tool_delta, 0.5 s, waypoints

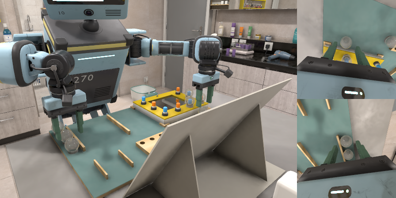R -240 339 588, 0 100 0, -77 0 -63, 57. L 227 340 834, 1 100 0, -78 0 -63, 57. Base. Camera 420, 0 37 93, 100 0 0

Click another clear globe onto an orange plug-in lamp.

R500500500 L499499537500501500500
